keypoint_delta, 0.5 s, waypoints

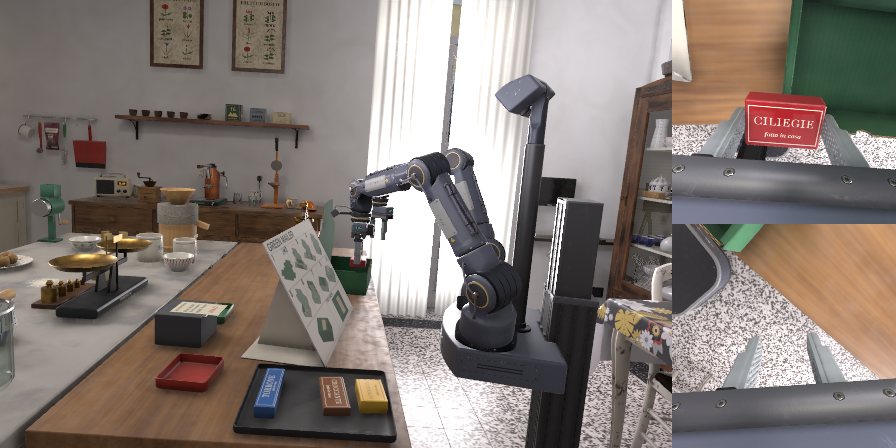R 182 316 1869, 0 100 0, -70 0 71, 45. L 92 336 1541, 0 100 -1, 13 1 99, 74. Base. Camera 463, 1 15 99, 100 -6 0

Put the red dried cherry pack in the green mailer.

R500500500501500500501500500 L511511637501499497499500506 B500500500
